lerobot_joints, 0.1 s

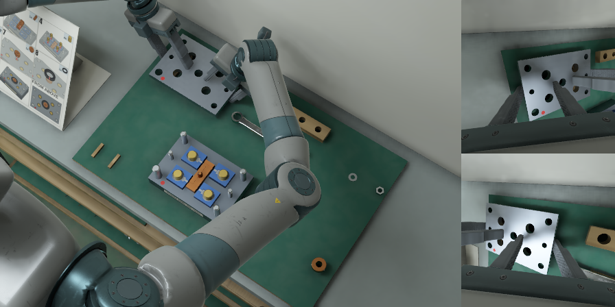R joints 58 13 -73 64 75 -67 44, 685 30 41, 0 40 -92, -1 -92 -40, 70. L joints 65 33 -86 70 -86 61 -150, 686 167 42, -1 -40 -92, 0 -92 40, 70. Torso joints 829. Base. Camera -10 -527 1658, 32 25 -92, 57 -82 -3
{"right_j1.pos": 58.4, "right_j2.pos": 12.7, "right_j3.pos": -72.6, "right_j4.pos": 64.0, "right_j5.pos": 75.0, "right_j6.pos": -67.3, "right_j7.pos": 44.2, "right_grip.pos": 55, "left_j1.pos": 64.7, "left_j2.pos": 32.8, "left_j3.pos": -85.7, "left_j4.pos": 69.7, "left_j5.pos": -86.1, "left_j6.pos": 60.6, "left_j7.pos": -149.7, "left_grip.pos": 55, "t1.pos": 829.1, "forward.pos": 0.0, "left.pos": 0.0, "turn_left.pos": 0.0}

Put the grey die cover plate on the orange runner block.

{"right_j1.pos": 58.5, "right_j2.pos": 12.0, "right_j3.pos": -72.2, "right_j4.pos": 64.4, "right_j5.pos": 75.3, "right_j6.pos": -66.7, "right_j7.pos": 44.9, "right_grip.pos": 53, "left_j1.pos": 65.0, "left_j2.pos": 32.2, "left_j3.pos": -85.3, "left_j4.pos": 70.5, "left_j5.pos": -85.4, "left_j6.pos": 60.4, "left_j7.pos": -149.0, "left_grip.pos": 53, "t1.pos": 829.0, "forward.pos": 0.2, "left.pos": 0.0, "turn_left.pos": 0.0}
